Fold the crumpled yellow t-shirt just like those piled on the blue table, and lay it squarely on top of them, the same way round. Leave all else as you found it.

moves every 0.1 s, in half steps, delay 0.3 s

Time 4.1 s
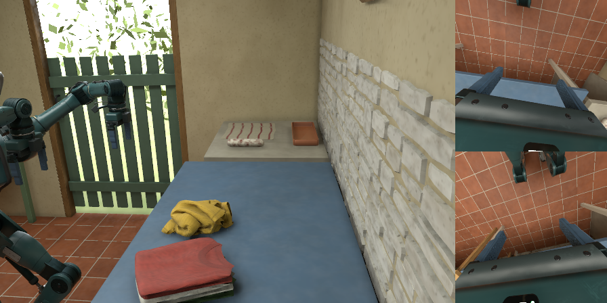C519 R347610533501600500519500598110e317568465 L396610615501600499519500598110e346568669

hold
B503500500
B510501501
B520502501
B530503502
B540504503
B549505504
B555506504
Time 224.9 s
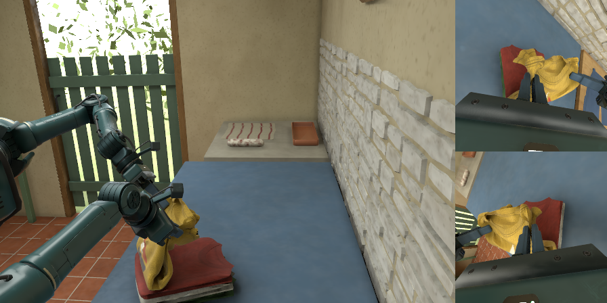C519 R472614449536569562555538426005e418589349 L462614482566570471500462407005e394565565

R517512504502498504500 L516512506496502502500
R517514504 L515514505
R516514506502500504500 L516514506496502502500
R515512505e506498510 L515514505e501500497
R515512505502498504500 L516514506498502501500
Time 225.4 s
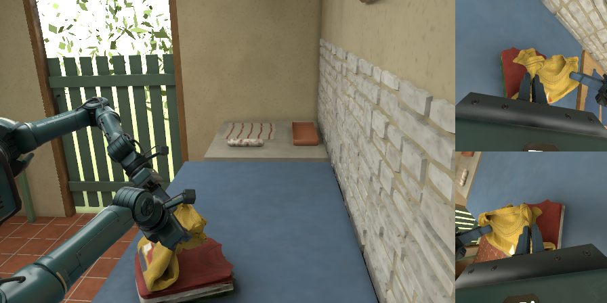C519 R476618450534570563555540426005e420591352 L466618484565570469499461408005e394568565

R515512505 L517512504498502501500
R515514505501498502500 L515514505497500503500
R514516503502500504500 L513516505496500502500
R512516504502500504500 L511516506498502501500
R512516504501498502500 L511516506498502501500
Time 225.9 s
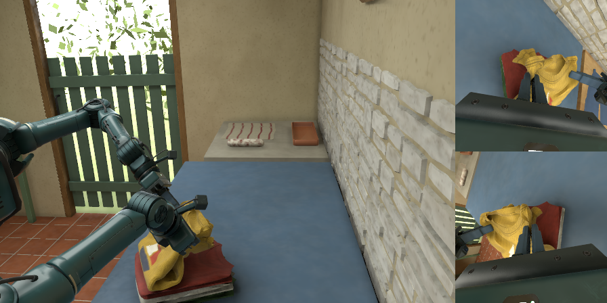C519 R481622452531570564555542428005e422592355 L470622485563570466498458409005e395569565

R512514504501498502500 L513514505496502502500
R514514503502498504500 L513514505496502502500
R514516503 L513516505
R512516504502500504500 L510516504498502501500
hold
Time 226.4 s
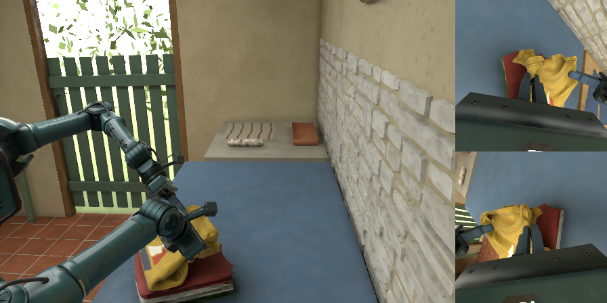C519 R484626453529570565555544429005e423594357 L473626486562570465498456410005e396571564

L503502501
hold
R500500500
hold
hold
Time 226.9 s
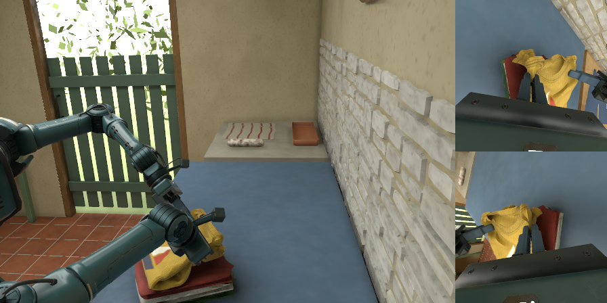C519 R487629454527570566554546429005e424595360 L476629488561570463498455411005e396573564

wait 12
R500506500501498497500 L500506500499500498500
R500512500504498494500 L500510500500500494500
R502514499504498494500 L500514500501502491500
R501512497504500494500 L500514500501502491500
R501514497503500492500 L501514502501502493500
R500516500504500494500 L501514502501500493500
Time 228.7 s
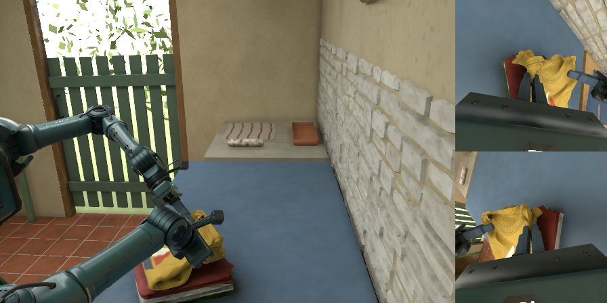C519 R487631454528569567556545430005e424597359 L476630487562569463496455411005e396574564

R502516499504498498500 L501516502498500496500
R502518499501498502500 L501520502496502502500
R503520501500498504500 L503520503497502503500
R503520501500498506500 L503520503497502503500
R504516500499500507500 L503516501497502508500
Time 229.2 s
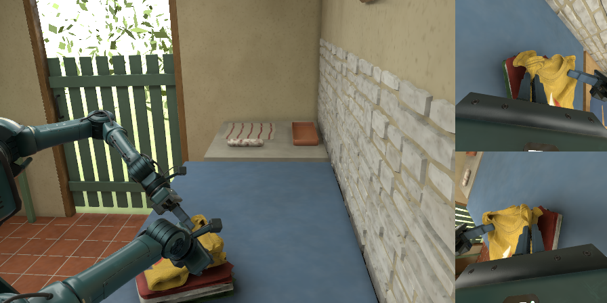C519 R488634454531565569558545432005e422599358 L476634488566565462493455411005e396578565

R503512501498500510500 L503512501498500510500
R503510501498500510500 L503510501498500510500
R504510498496500510500 L503510501498500510500
R504510500496500510500 L503510501496500510500
R503508501498500510500 L503510501496500510500
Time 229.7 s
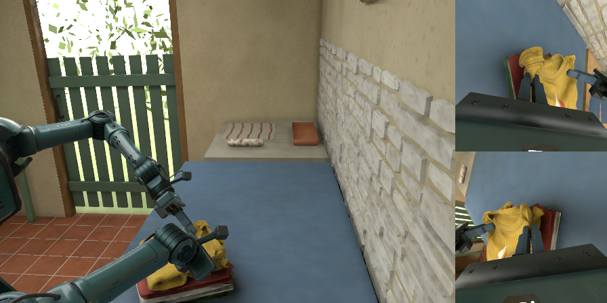C519 R489639454526568569556548432005e423601360 L477639488561568460496452412005e397578564

R502506499499500507500 L501506502
hold
hold
hold
hold
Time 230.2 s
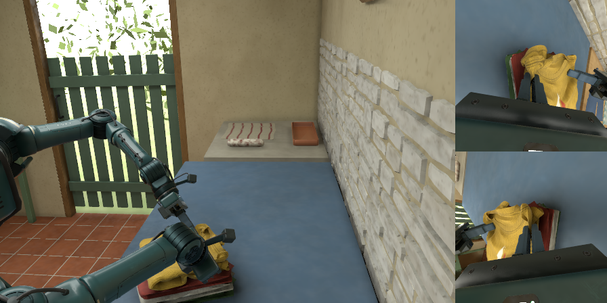C519 R489641454520572567552550431005e425601364 L478641488556571458499450414005e398577562

hold
L501502502
hold
hold
R500500500
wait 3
R500500500500500500510 L500500500500500500510
R500500500500500500508 L500500500500500500508
R500500500500500500507 L500500500500500500506
R503502497 L502502504
R506504493500500500507 L499504509500500500509
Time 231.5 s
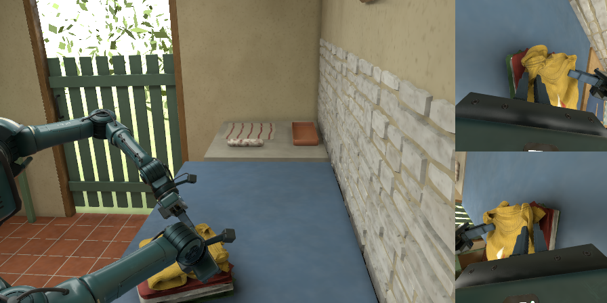C519 R489641454520572567552550431015e425601364 L478641489556572458499450414015e398577563

R509506490 L499506513
R508504488500500500505 L499504513500500500505
R507504486 L498504516
R506504484500500500505 L496504517500500500505
R507506482 L496506517
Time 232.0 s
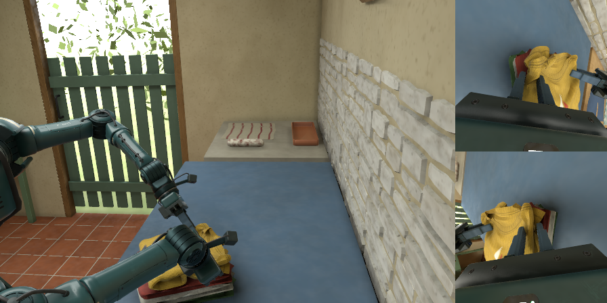C519 R490641453520572567552550431024e425601364 L478642490556572458499450414024e397577563

R507504482 L497504519
R507504482 L497504519
R506502484 L494502518
R505502485 L494502516
R505502485500500500503 L495500515500500500503
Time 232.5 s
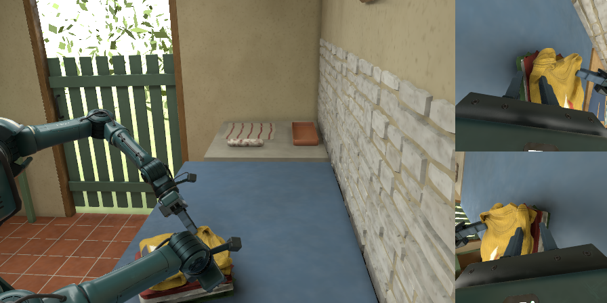C519 R492642448520571567552550431034e424601362 L477643495556571458499450414034e395578566

R505502485 L495500515e493490505
R506500484 L495500515e495490504
R506492482 L496492517e490494508
R507480480 L493482520
R507474480 L491474521
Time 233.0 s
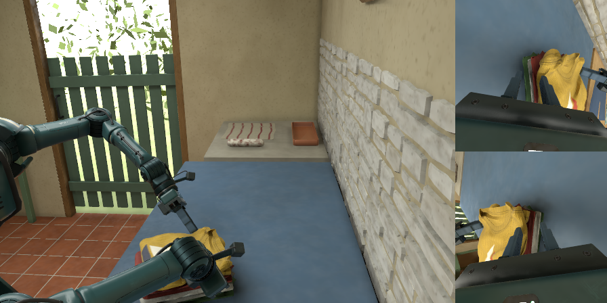C519 R494643444520572567552550431037e423602361 L476643499556572458499450414037e392577568

R507472480 L493470520
R501468487496502502500 L494468511502500506500
R491462495491504504500 L491462499506498510500
R485458500487504505500 L487458490507496512500
R483458501485504506500 L488458488508494514500
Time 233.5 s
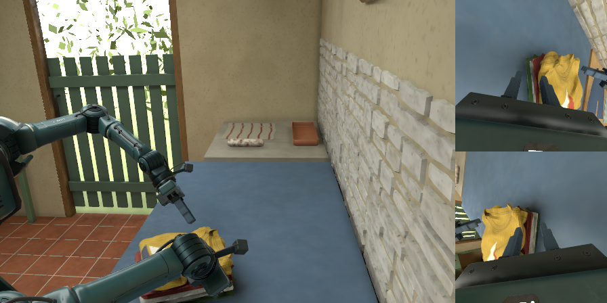C519 R495637439520572567552550430037e422599359 L474638505556572458499450413037e388574571

R484458502485504506500 L488460488508494514500
R484460502486504508500 L488460488508496514500
R482458503486504508500 L486458488508496514500
R484458502485506506500 L489458489507496512500e509462481
R484458502485506506500 L488458488507494512500
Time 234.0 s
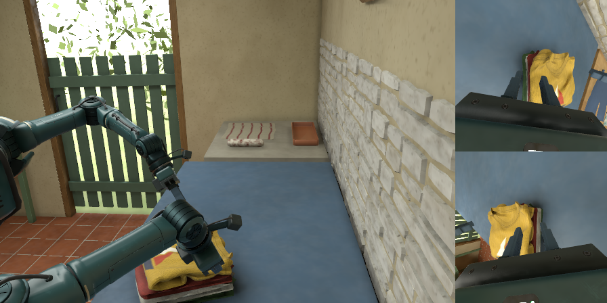C519 R491626439519580557546544423037e424591358 L471627502548580465509456411037e389567570

R483458501485504506500 L487458490508494514500
R487470501491502504500 L491470493
R494488502 L497488497502500504500
L499500498501500502500
L502500499
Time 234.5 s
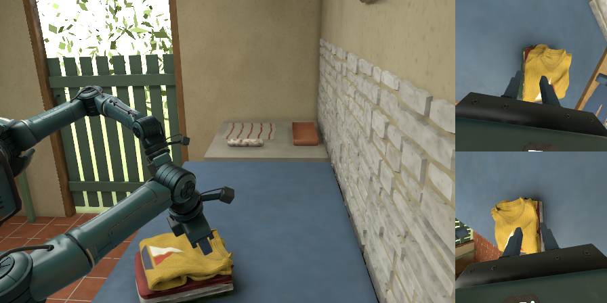C519 R487615439516588545540536416037e427583361 L467615499540588473517464408037e391558565

hold
hold
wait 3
R490506502502514504500 L509508496501500502496
R481510506503528507500 L517514493503498501494
R474514506506534508500e490500482 L520516491505498502500
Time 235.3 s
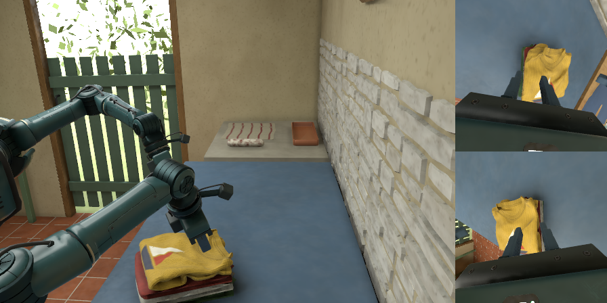C519 R487615439516588545540536416037e427582361 L467615499539588473518465408037e392557564

R474512506506534508503e490494482 L520514491505498502497
R474512505506534508500e492500486 L520514491
R474512506506534508500e493502488 L520516491503500503497
R474512506506534508500e494502490 L523516493505500502500
R476512504506534508500 L522514491505498502500
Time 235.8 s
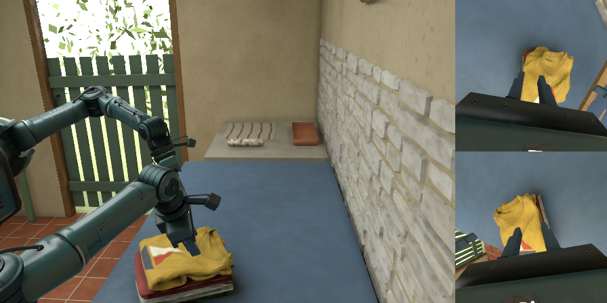C519 R482617440521587544518540410040e425582357 L471618497538590476519467407028e396558560

R476512504506534508500 L520514491
R474512505506534508503 L520514491503498501495
R474512506506534508500 L521514493505498502500
R474512505504534509500 L520514491505498502497
R474512505504534509500 L520516491
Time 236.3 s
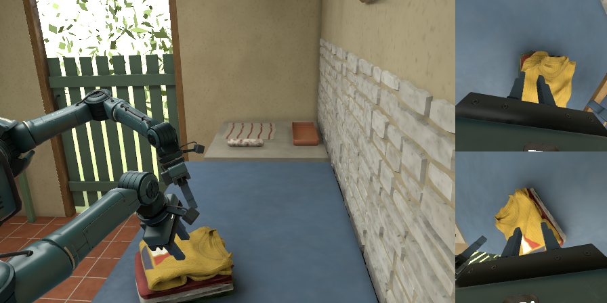C519 R475621442528587540484546413040e423583354 L477622495536591480521471407021e401560555

R474514505505534507500 L521516493503500501500
R474514505505534507500 L521514493505500502500
R474512505506534508500 L520514491505498502495
R474512505506534508503 L522514491505498502500
R474512505506534508500 L520516491
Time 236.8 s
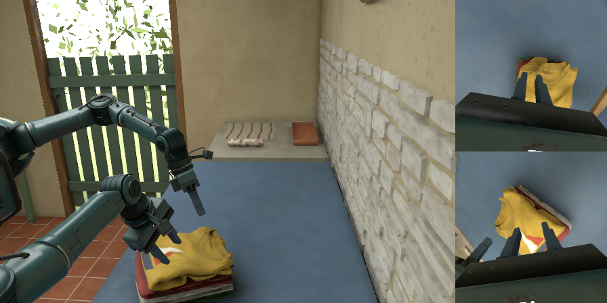C519 R468624443534587534455547425043e423584354 L483626493534592484522475406017e406562549

R474512505504534509500 L520514491503498501500
R474512505504534509500 L521514493503498503496e514506470
R474514505506534508500 L521514493505498502500
R474514505506534508500 L520516491505498502500
R474512505506534508503 L520516491
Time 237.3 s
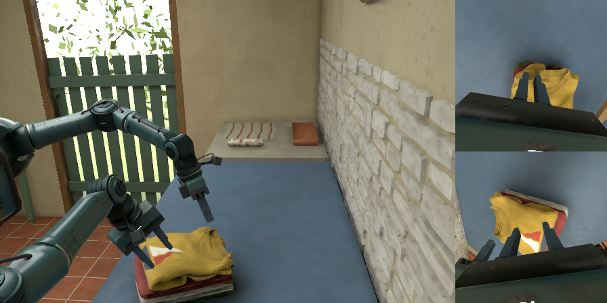C519 R461627444537589527430546445046e424586356 L489630491533594488524479405008e410565541

R476512504505532507500e507500512 L520514491503498501500
R484508502502520506500e505500507 L513508495503500501500
R494502500 L504502498503500501504
L501500502500500500504
L501500502499500498497
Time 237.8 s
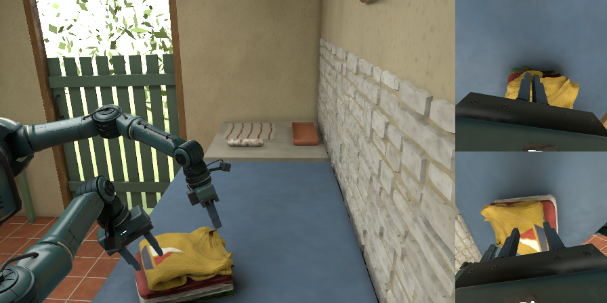C519 R454631446538590521414543471049e425588359 L494634488531595491526483405006e414568533

hold
hold
hold
hold
hold
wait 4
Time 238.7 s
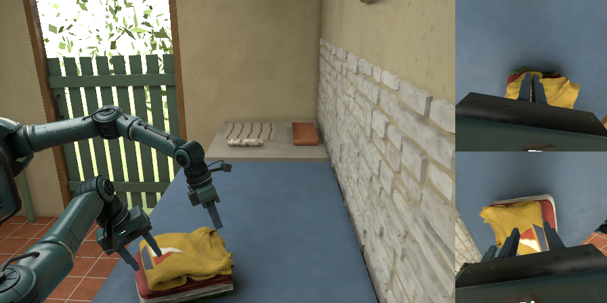C519 R454631446537590521414542472049e426588360 L494634489531595492526483405005e414568532

hold
R499514498500500500497
R501526497
R500532496
R502532495
R500532496
R501530497500500500492
R504520498
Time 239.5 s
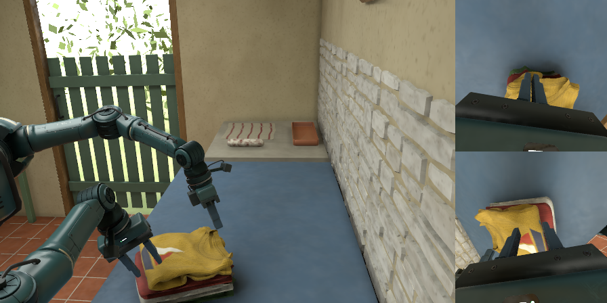C519 R454636445537590520414542472046e425591359 L494634489531595492526483405005e414568532

R505508502500500500493
R507502501
R505502502500500500494
R507504501
R508504503500500500490
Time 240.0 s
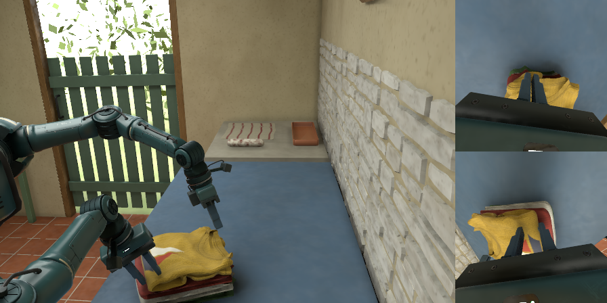C519 R455641445537590521414542472031e424594359 L494634489531595492526483405005e414568532

R506502504500500500490
R505502502500500500494
R507502501
R507502501500500500497
R505500502
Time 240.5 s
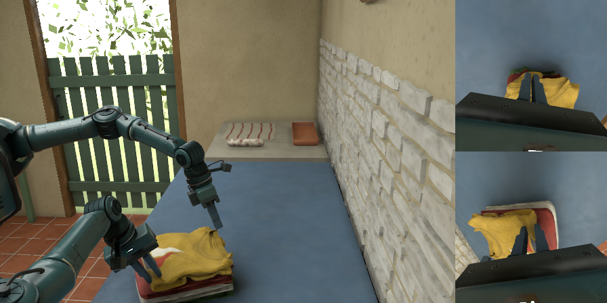C519 R456642445537590520414542472015e425594359 L494634489531595492526483405005e414568532

R505498502
R505498502
R503500501
hold
hold
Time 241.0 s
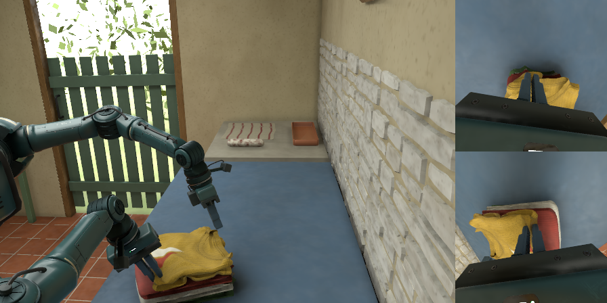C519 R458642446537591520414542472007e425594360 L494634489531595492526483405005e414568532

hold
hold
hold
R503500501
hold
hold
R500500500
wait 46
R500500500
R497494499
R492488497
R490490498
R490496498
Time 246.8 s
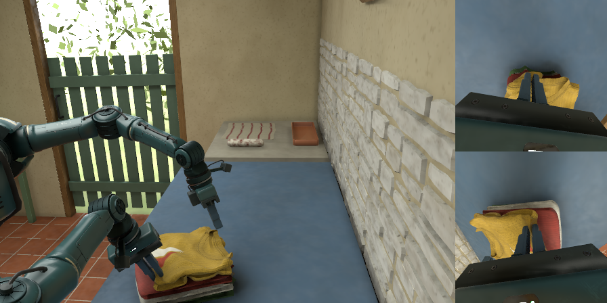C519 R458642446537591520414542472007e425594360 L494634489531595492526483405005e414568532

R490500498
R490502496
R490500496
R490500496e498496494
R490500496e498496494
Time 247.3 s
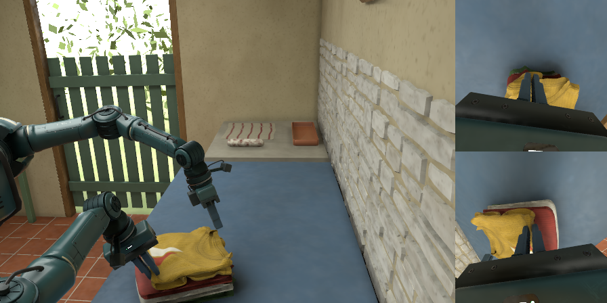C519 R456640445537590520414542472007e425593359 L494634489531595492526483405005e414568532

R490500498e498498496
R495500498e499498498
Re499500498
hold
hold
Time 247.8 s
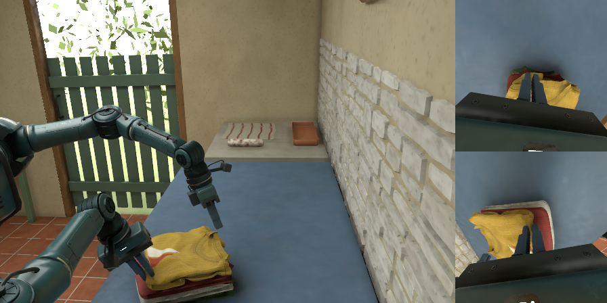C519 R453640444537590521414542472007e424593358 L494634489531595492526483405005e414568532

R496498500
R490498498
R488496496
R488496496
R490496496
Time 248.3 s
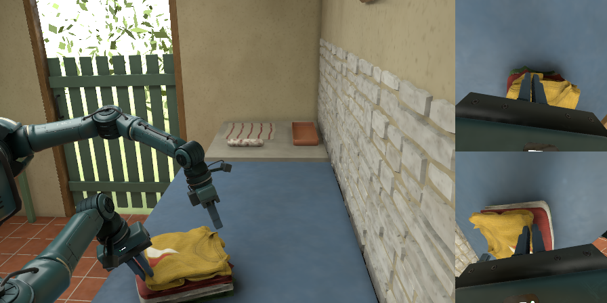C519 R453640444537590520414542472007e424593358 L494634489531595492526483405005e414568532

R490496496
R490496496
R490498496
hold
R497500499
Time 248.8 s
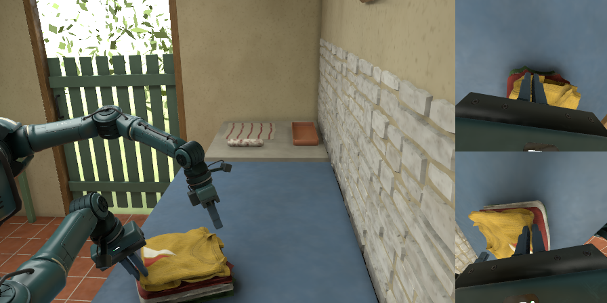C519 R450639443537590521414542472007e423593357 L494634489531595492526483405005e414568532

hold
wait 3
R500504500
R498510501500500500505
hold
R497504499500500500508
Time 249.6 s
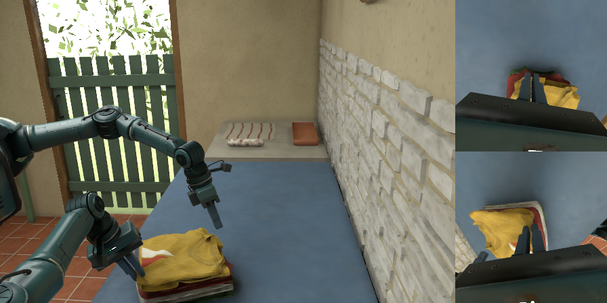C519 R448639443537590520414542472007e423593356 L494634489531595492526483405005e414568532

R495502498
R495502498500500500506
R492502497
R490504496500500500506
R488504496
